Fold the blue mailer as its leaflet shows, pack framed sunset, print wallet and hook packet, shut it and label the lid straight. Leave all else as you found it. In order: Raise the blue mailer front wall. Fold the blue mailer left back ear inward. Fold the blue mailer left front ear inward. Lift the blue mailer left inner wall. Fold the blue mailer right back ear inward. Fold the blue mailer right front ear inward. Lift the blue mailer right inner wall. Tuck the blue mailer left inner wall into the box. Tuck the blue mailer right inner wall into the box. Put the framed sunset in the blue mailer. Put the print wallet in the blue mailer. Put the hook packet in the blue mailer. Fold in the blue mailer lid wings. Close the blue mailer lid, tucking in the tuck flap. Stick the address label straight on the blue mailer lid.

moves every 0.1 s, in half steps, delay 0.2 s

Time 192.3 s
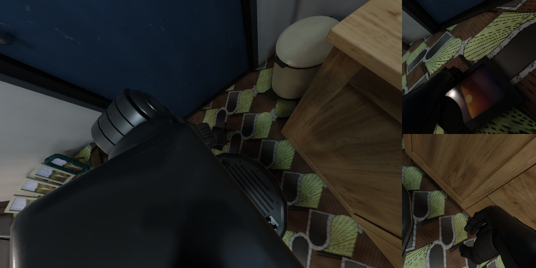C563 R541656158486598489577517562027t515526624i521568625m504568625r487569622l472571609e570545116 L429749298511599496594488467096t515536606i521370607m504369608r487369605l470376584e446622278 E555560

Le500498500
hold
hold
hold
hold
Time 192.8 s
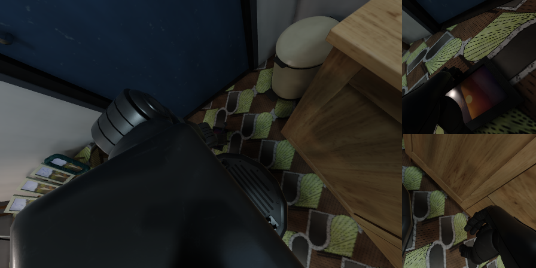C563 R541656158486598489577517561027t515526624i521568625m504568625r487569622l472571609e570545116 L429749298511599496594488467096t515536606i521370607m504369608r487369605l470376584e447622278 E555560

hold
L502500500
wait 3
Lt500497503i500503503m500503503r500504503l501503504
Lt500492508i500509508m500509508r500510508l502508509
Lt500488510i500513510m500512510r500513510l502511511
L502500500500500498500t500490508i500499499m500513510r500513509l501511510
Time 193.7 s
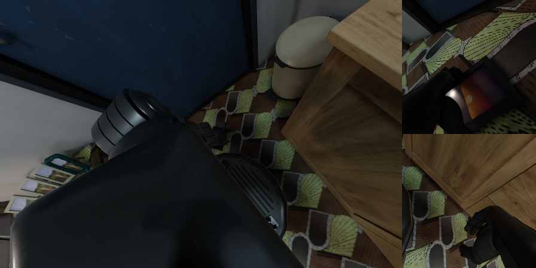C563 R541656158486598489577517561027t515526624i521568625m504568625r487569622l472571609e570545116 L429749298511599496594488467096t515536606i521370607m504370609r487370605l470377585e447622278 E555560

Lt500492505m500515509r500513508l500511509
Lm500516509r500502501l500511507
Lt500496502m500518509r500497498l501510506
Lt500496502m500518508l501509505
Lt500495503m500520507l500505503
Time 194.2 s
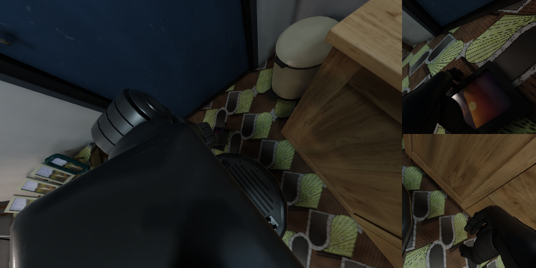C563 R541656158486598489577517561027t515526624i521568625m504568625r487569622l472571609e570545117 L428748299508600496594491467096t515522618i521372609m504376617r487387618l472394601e447622278 E555560

Lt500504498m500521506l500504502
Lt500507495m500521506
hold
Lm500520506
hold
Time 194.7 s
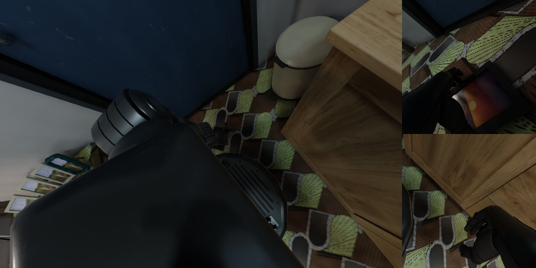C563 R541656158486598489577517561027t515526624i521568625m504568625r487569622l472571609e569545117 L427748299507600497594493467096t515522618i521371609m504378619r487382615l472404606e447622278 E555560

hold
Lt500499501i500503502m500508502r500501500l500491495
Lt500494503i500505503m500509502l499484490
Lt500489505i500507504m500511503r500501501
Lt500486506i500507504m500515505
Lt500489504r500501501l500498499
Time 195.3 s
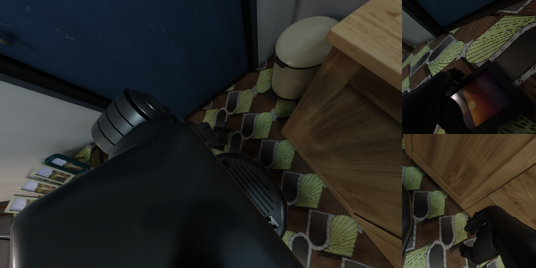C563 R541656158486598489577517561027t515526624i521568625m504568625r487569622l472571609e570545117 L428748299507600497594492467096t515522617i521375611m504376617r487383615l472392600e447622278 E555560

Lt500492503i500503502r500503501
hold
hold
Li500502501m501516506l500501501
Lt500493502r500502501
hold
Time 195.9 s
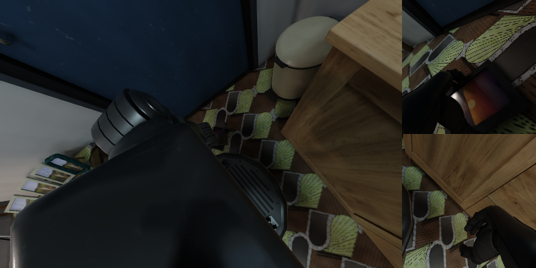C563 R541656158486598489577517561027t515526624i521568625m504568625r487569622l472571609e570545117 L428748299508600496594492467096t515514621i521381614m503376617r487383616l472388597e447622278 E555560

hold
Lm500516506r501503501
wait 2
L510504496r500503501
L510496498
L508490498m500517506l500501500
L506488500i500503501m500514504
L502484500i500501501m500510503r500501500l500501501
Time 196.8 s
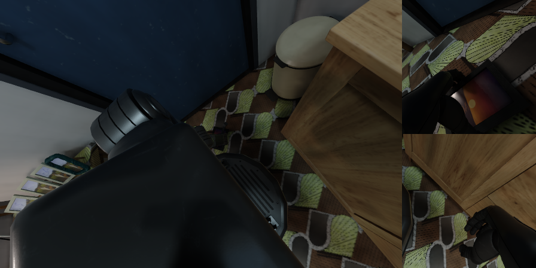C563 R541656158486598489577517561027t515526624i521568625m504568625r487569622l472571609e570545116 L428747298509600496594491467096t515513621i521381615m504381620r487383615l472389598e442622275 E555560

L500476500t500497501i500501501
L500470500t500497500i500502501m500503501
L500472500t500496500i500504502m500504501l500503502
L498482500t500496500i500504502m500504501r500499500
Lt500510499i501496499m500499501r500500501l500506504
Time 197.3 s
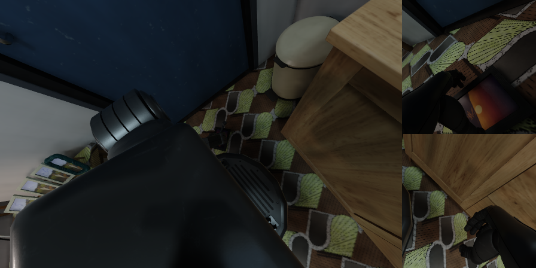C563 R541656158486598489577517561027t515526624i521568625m504568625r487569622l472571609e570545116 L429742298511599496594488467096t515505623i520385616m504394624r487385616l472391599e429620268 E555560

Lt500507501i501500502m500503501r500506505l500508505
L500500500t500501501i500505505m500507500r500511506l501509505
Lt500493501i500510506m500506500r500512504l501507504
Lt500492501i500512506m500506500r500513501
Lt500497500i500512503m500504500r500511500
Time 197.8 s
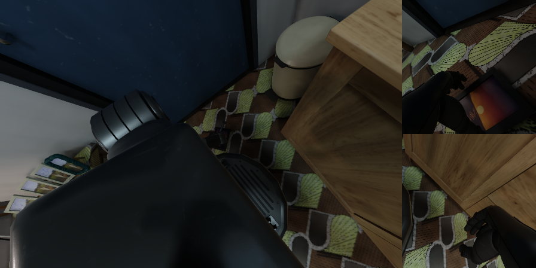C563 R541656158486598489577517561027t515526624i521568625m504568625r487569622l472571609e570545116 L429740298512599496594488467096t515508624i521388621m504401625r487392621l472401605e426619266 E555560

Li500510502r500505500
Lt500498500i500507500r500503500
Lt501497500r500501500
Lt518488502i501492498m500496501r500500501
Lt546463494i502476491m500480500r499489499l498496498
Lt555438477i504464482m500458490r498475494l495490495
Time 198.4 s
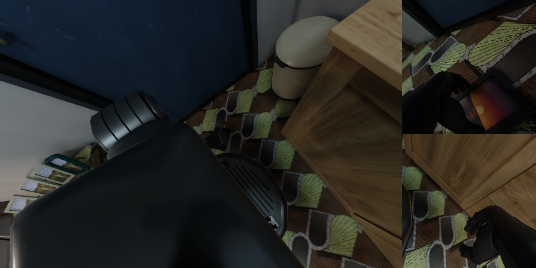C563 R541656158486598489577517561027t515526624i521568625m504568625r487569622l472571609e570545116 L429740298512599496594488467082t515501624i521404625m504405625r487405621l473405607e426619266 E555560

Lt534422458i504468480m501453480r497465487l490477484
Lt495429456i503480485m501470483r497469484l489476482
Lt481455471i502491492m501486489r497477483l492480482
Lt483480486i501493493m500493494l496491490
Lt492494497m500495495r499493493
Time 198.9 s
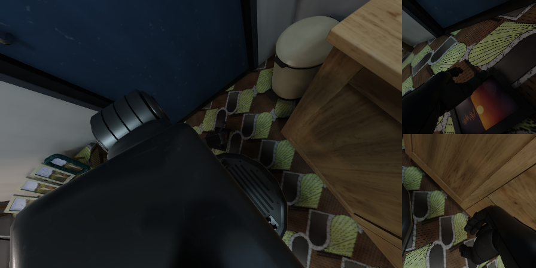C563 R541656158486598489577517561027t515526624i521568625m504568625r487569622l472571609e570545116 L429740298512599495594488467043t574417587i526363604m504355609r484368610l464387596e426619266 E555560

Rt501500500i500502501 Lm500497497l499498497
Rt518508500i501515501m500507502r500502500 Ll499498497
Rt541525491i503537497m500530504r499516502l498505500 Li500500499r500499498
Rt549544476i505559483m500561494r498538500l494521497 Lt501500500
Rt532556461i504553476m500571477r496562484l491536490
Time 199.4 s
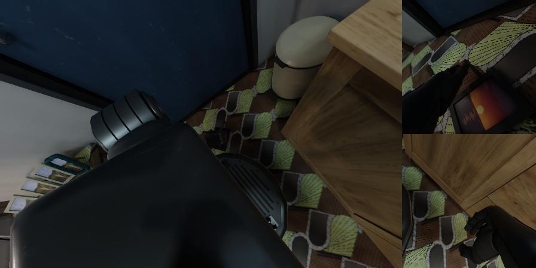C563 R541656158486598489577517561029t520527625i521572626m504570626r487569622l472571609e570545116 L429740298512599496594488467030t556396575i527356597m505347602r482355597l461379588e426619266 E555560

Rt502555458i503534478m501545480r496556476l491540480 Lt499500500r500499498
Rt487537472i501516485m501523483l494529481 Lt497499500
Rt488517487i501507492m500509491r499512489l497514488
Rt492505498r500504495l499506493 Lt499499500
R500500502500502502500m500502497 L498494500500502498500
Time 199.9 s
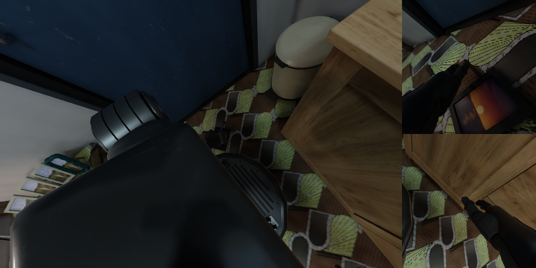C563 R541656158486598489577517561030t564599576i526640601m504648608r482641603l461617592e570545116 L429740298512599496594488467030t556397575i527357596m505347602r483357601l460379588e426619266 E555560

R502512510506512510500l500502498 L496474502496508486500
R504524518510522518500 L494454504495516474500
R502532524512530524500 L498442504493520468500t500500499
R501532526512530524500t501499500 L506442500493522466500t499500500
R501532526513530526500 L514446498493522466500t499500500
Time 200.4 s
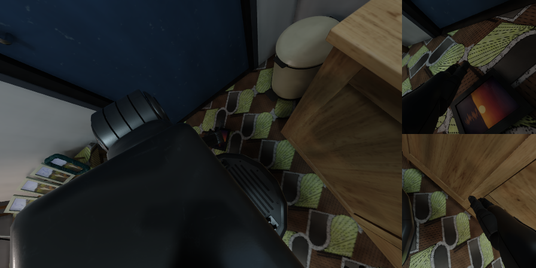C563 R542658160480598494580520557029t556604574i527643597m504653602r482645598l460623585e569546116 L429736298519598493591480463030t556396575i527357596m505347602r483358601l460379588e417616264 E555560

R504534524514530524500t499500500 L522452496493522466500t499500500
R504534524514530524500t499500500 L532456495491520466500t499499500
R502534524512530524500 L538458493491520466500t501500500
R502534524512530524500 L540460491493522466500t501500500e453460547
R502534522513530526500 L540460491493522466500e459462555
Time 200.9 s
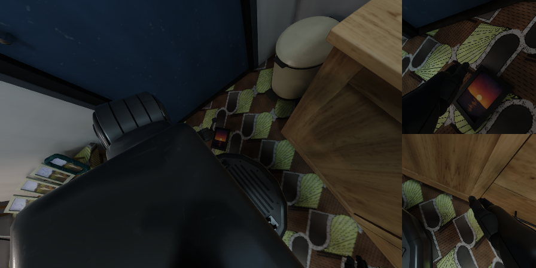C563 R542667166460591512586533538029t555604574i527643597m504653602r482645598l460623585e567552115 L434723297542589481574454451029t555396574i527357596m505347602r483358601l460379588e399605265 E555560

R502534522514530524500 L540460491491522466500t501500500
R502534522512530524500 L542460491491522466500
R502536524512530524500 L542460491493522466500
R502536524513530526500e462544491 L544460491493520466500t499500500
R500536522514530524500e452546489 L544460491491520466500t498499500
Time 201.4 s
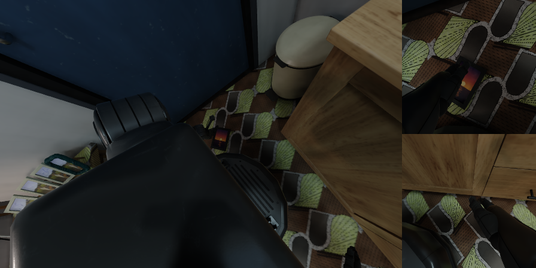C563 R542675173448579533585548521029t555604574i527643597m504653602r482645598l460623585e562560114 L444713293560572465548433444030t558397574i527357596m505347602r483358601l460379588e390596278 E555560

R498536522512530524500e448548489 L544462491491522466500
R500536522512530524500e452550495 L542462493493522466500t499500500
R500536524512530524500e456550501 L542462493493522466500
R500534524512530524500 L542460493493522466500t499500500
R498534524512530524500 L536464493493520470500
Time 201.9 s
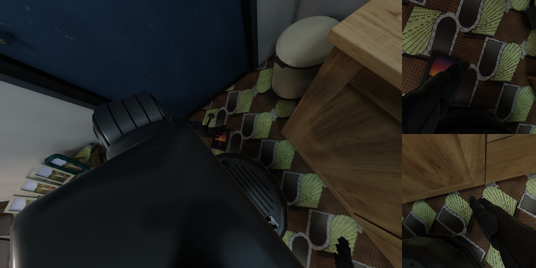C563 R541683179444562555577564506029t555604574i527643597m504653602r482645598l460623585e552571112 L455703290570551449518419443029t556396574i527357596m505347602r483358601l460379588e392589300 E555560

R498538522514530524500 L522476494494512482500
R498536522514530524500e476548520
R498536524512530524500
R500532522510526522500 L502498498
R498520514508516514500
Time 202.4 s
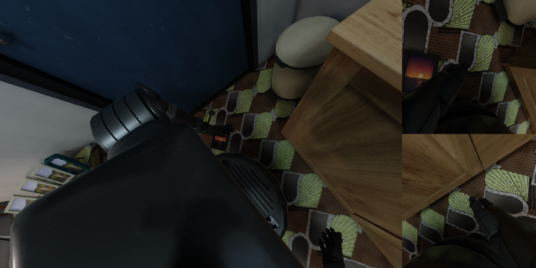C563 R541692186449543575562578497029t555604574i527643597m504653602r482645598l460623585e543584115 L462696288571534439495415447029t555396574i527357596m505347602r483358601l460379588e400587313 E555560

R500508506504508506500
hold
hold
hold
hold
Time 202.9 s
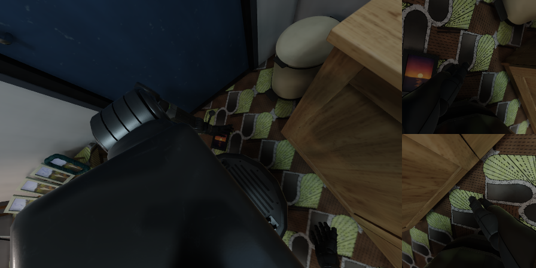C563 R542696189455534583553585494029t555604574i527643597m504653602r482645598l460623585e541589118 L462696288571534439495415447029t555396574i527357596m505347602r483358601l460379587e400587313 E555560

R500498498
R498498496
R498498496
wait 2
B499500501
B495503509
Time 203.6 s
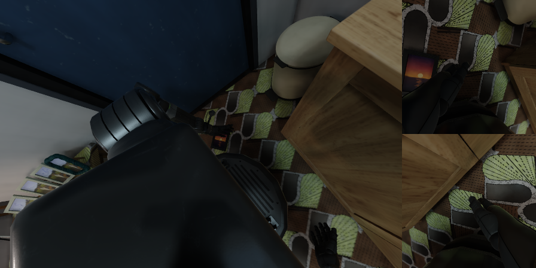C563 R542696189455534583553585494029t555604574i527643597m504653602r482645598l460623585e541589118 L462696288571534439495415447029t555396574i527357596m505347602r483358601l460378587e400587313 E555560

B487508524
B478514541
Ll500498497 B469518556
L498498500500500498500 B463521565
B459523572
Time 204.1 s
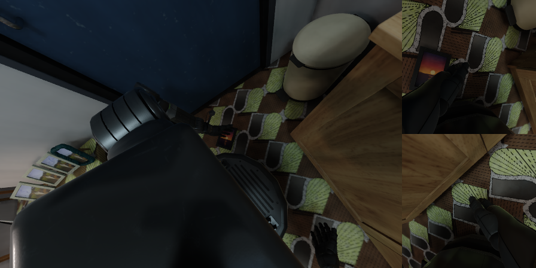C563 R541696189455534583553585494029t555604574i527643597m504653602r482645598l460623585e541589116 L462696288571535439495415447029t555396574i527357596m505347602r483358601l460378587e403587314 E555560

Ll499498498 B459523574
B461522571
B464520566
Ll500499498 B469518555
B477514542
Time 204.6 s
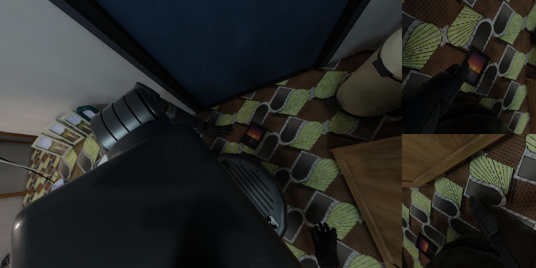C563 R542696189455534583553585494029t555604574i527643597m504653602r482645598l460623585e541589116 L462696288571534438495415447029t555396574i527357596m505347602r483357601l460377585e405587315 E555560

Ll500501500 B486509526
Ll500501501 B496504512
R502502498 B504510515
B510523531
B513536548
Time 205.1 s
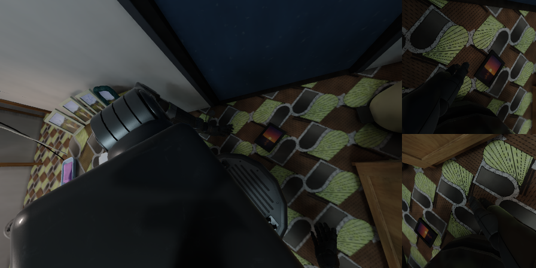C563 R542696189456534583553585494029t555604574i527643597m504653602r482645598l460623585e541589118 L463696288571534439494416447029t555396574i527357596m505347602r483357601l460377585e401588313 E555560

B513540554
B512535548
B508523532
hold
hold
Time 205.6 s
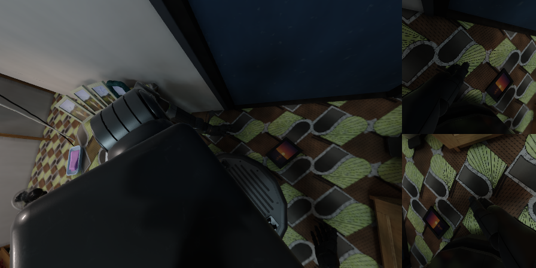C564 R542696188455534583553585494029t555604574i527643597m504653602r482645598l460623585e541589115 L462696287571534438495415447029t555396574i527357596m505347602r483357601l460377585e402587312 E555560

R500500498500500500500
hold
hold
hold
hold
